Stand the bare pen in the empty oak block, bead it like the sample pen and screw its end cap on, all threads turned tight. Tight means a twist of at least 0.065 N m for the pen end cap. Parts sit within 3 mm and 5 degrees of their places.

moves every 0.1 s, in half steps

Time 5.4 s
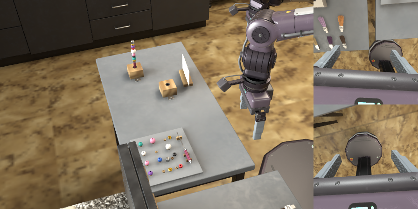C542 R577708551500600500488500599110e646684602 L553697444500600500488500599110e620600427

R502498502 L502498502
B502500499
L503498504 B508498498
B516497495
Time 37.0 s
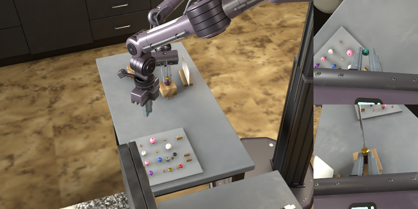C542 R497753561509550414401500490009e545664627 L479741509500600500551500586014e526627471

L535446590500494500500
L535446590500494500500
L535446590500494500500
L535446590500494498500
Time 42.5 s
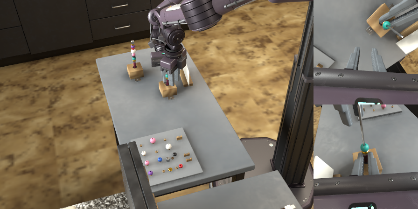C542 R497753561509550414401500490009e544664627 L503741544500600500559500581025e523631485

L498504413500534500500e507476444
L500508413500536500500e511480445
L500512413500536500500e514484449
L500514413500534500500
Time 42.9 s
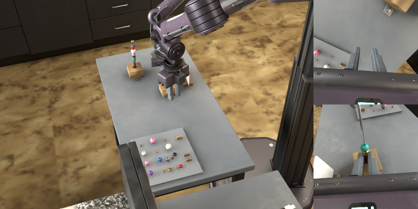C542 R497753561509550414401500490009e545664627 L503743524500600500579500562025e526626471

L500514415500534500500e524502449
L498514415498534500500e528504449
L500514415498536500500e531508452
L500514415500536500500e531504454
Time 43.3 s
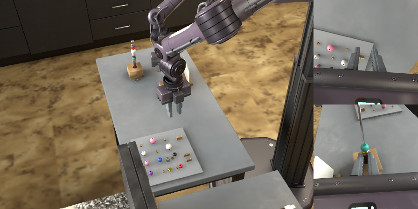C542 R497753561509550414401500490009e544664627 L502746505500600500592500539025e532626459

L498514413500534500500e532504458
L498514415500536500500
L501514417500536502500e525500469
L500514423500534502500e524504474
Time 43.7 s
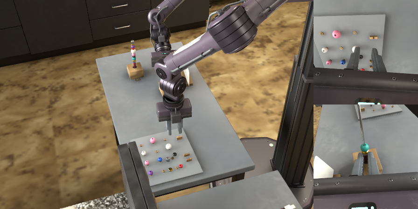C542 R497753561509550414401500490009e544663627 L501750486500600500599500512025e539626450

L499516433498530500500e518510485
L499520460500524500500e510516496
L501522484500516500500e503522506
L501514496e501518506
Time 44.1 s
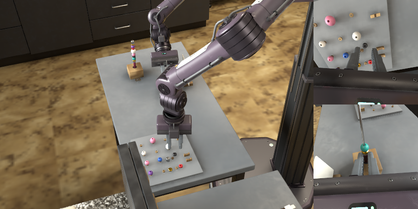C542 R497753561509550414401500490009e544663627 L501755475500600500600500494025e543629448

hold
hold
hold
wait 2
L503498504
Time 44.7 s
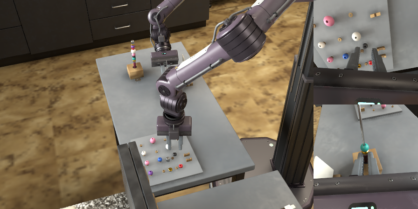C542 R497753561509550414401500490009e545664627 L501755475500600500600500494025e543629448

hold
L503498504
hold
hold
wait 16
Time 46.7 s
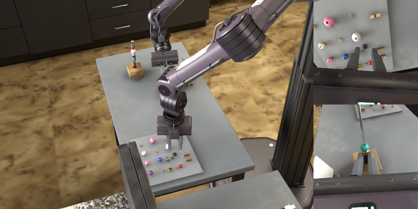C542 R497753561509550414401500490009e545664627 L501755476500600500600500494025e543629448

L500508502
L500520502
L500524502
L500524500
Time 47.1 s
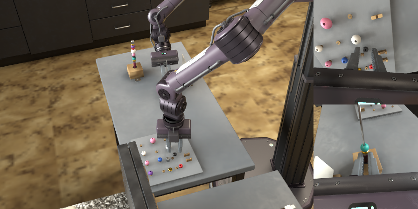C542 R497753561509550414401500490009e545664627 L501760476500600500600500493025e542632450

L502524500
L502520502
L502510502
hold
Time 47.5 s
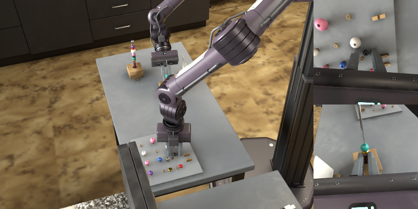C542 R497753561509550414401500490009e545664627 L501764476500600500600500494025e541635452

hold
L504498501500502500475
hold
hold
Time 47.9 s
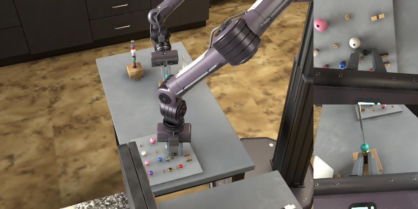C542 R497753561509550414401500490009e545664627 L501764476500600500600500493025e541635452

hold
hold
hold
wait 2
L502480502
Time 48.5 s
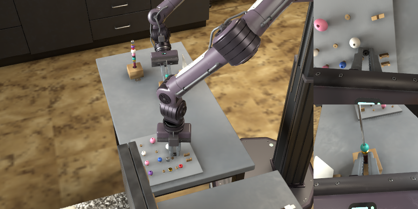C542 R497753561509550414401500490009e545664627 L501764476500600500600500493012e541635452

L501460506500498500500
L500448526500488500500
L500446551500478500500
L497448571500472500500e482486513
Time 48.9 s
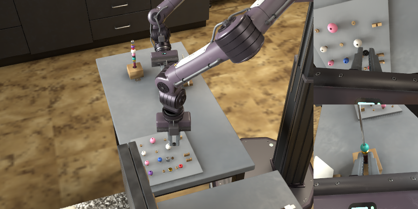C542 R497753561509550414401500490009e545664627 L501754481500600500600500502012e542630449

L497454582500468500500
L498456585500466500500
L499456583500464500500
L499454583500464500500
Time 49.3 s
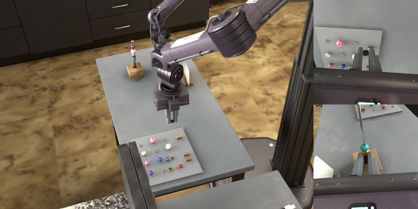C542 R497753561509550414401500490009e544664627 L499744500499600500596500527012e538629453

L499454583500466498500
L497456584500466498500e467500546
L497456584500464500500e466496550
L497456584500464500500
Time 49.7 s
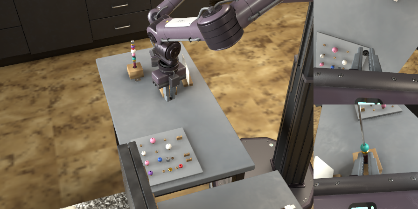C542 R497753561509550414401500490009e545664627 L498734518500600500585500552012e532629462

L499456583500466500500
L499456583500466500500
L500456585500464500500e469490568
L499460583500464500500e469480570
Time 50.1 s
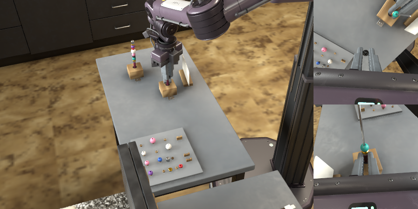C542 R497753561509550414401500490009e545664627 L498724537500600500568500573012e526629474

L497466584500466500500e472478576
L497474584500468500500e477480581
L498482577500470500500e484488578
L500488559500476500500e491488558
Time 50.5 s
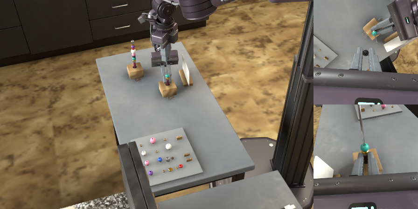C542 R497753561509550414401500490009e544664627 L497719556500600500548500588012e521625491

L500494538502484502500e494490539
L501496518502492502500e497494521
L503498504e499498508
Le499496504
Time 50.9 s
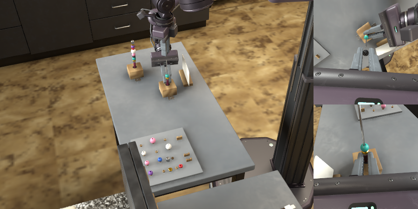C542 R497753561509550414401500490009e544663627 L496718561500600500541500591012e520623496

L504500497500500500500
hold
L502500500
L502512500
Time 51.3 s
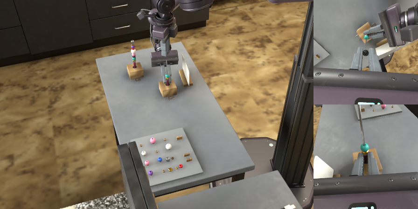C542 R497753561509550414401500490009e545664627 L496718561500600500541500591012e520622496

L502526500
L502528500
L504522499
L504518499
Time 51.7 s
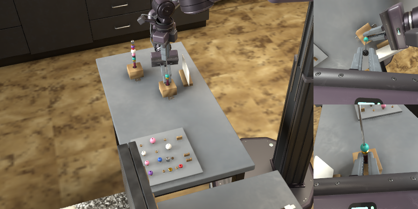C542 R497753561509550414401500490009e545664627 L496724562500600500541500591012e520626498

L504514499
L502506498
hold
L502498498
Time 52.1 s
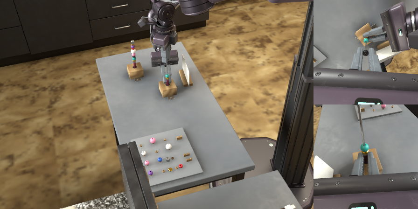C542 R497753561509550414401500490009e545664627 L496726562500600500541500591012e520627498

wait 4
L503498495
hold
hold
hold
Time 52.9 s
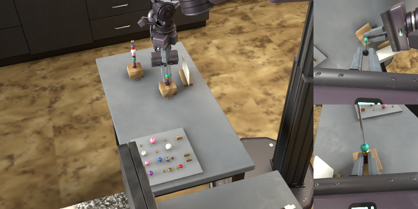C542 R497753561509550414401500490009e545664627 L496726561500600500541500591012e520627498

L502518500
L502540500
L502552500
L502556500
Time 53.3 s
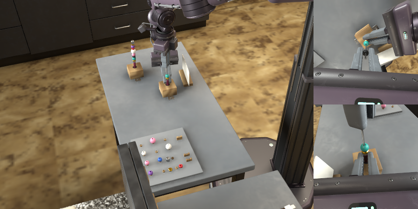C542 R497753561509550414401500490009e545664627 L496733561500600500541500591012e522631500

L502552500
L502540500500500500511
L502520500
hold
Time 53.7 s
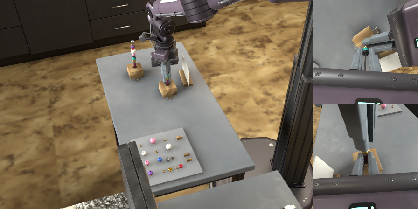C542 R497753561509550414401500490009e545664627 L496742562501600500541500591012e523636503

hold
L502498500
hold
hold
hold
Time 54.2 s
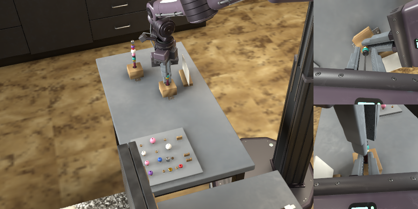C542 R497753561509550414401500490009e545664627 L496742562500600500541500591023e524636503

L519492491
L533484480500500502503
L527482453500502502500e494484450
L513484429
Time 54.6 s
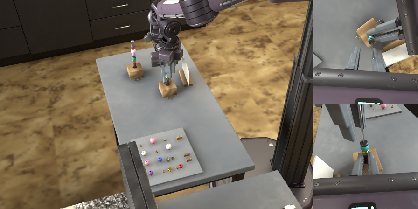C542 R497753561509549414401500490009e545664627 L501740555499600500542500591023e523634496

L494488412500504500500
L481494406500506498500
L476504403500506498500
L476510405500504500500e511484443
